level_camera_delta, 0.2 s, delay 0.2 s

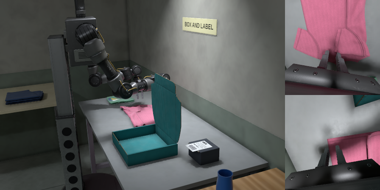R 124 689 1815, 5 98 -16, -95 0 -30, 22. L -47 688 2104, 9 99 -9, -99 10 5, 24. Base. Camera 781, -1 30 95, 100 4 0

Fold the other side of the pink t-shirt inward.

R500500500 L550486511500503491500 B500500500
